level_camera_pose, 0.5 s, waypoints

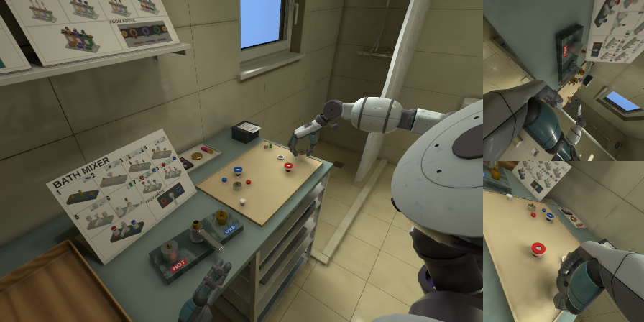R 289 653 1036, 1 100 0, -99 1 17, 42, tips 21 26 153, 34 87 155, 9 90 154. L -59 532 334, 51 -52 68, 4 -78 -63, 119, tips 21 14 152, 30 -130 154, 6 -130 154. Base. Camera 1504, -1 56 83, 100 1 0
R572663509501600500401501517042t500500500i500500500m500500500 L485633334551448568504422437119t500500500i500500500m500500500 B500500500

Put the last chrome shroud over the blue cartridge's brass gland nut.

R572659509500600500401501517027t501514497i499493498m500493499
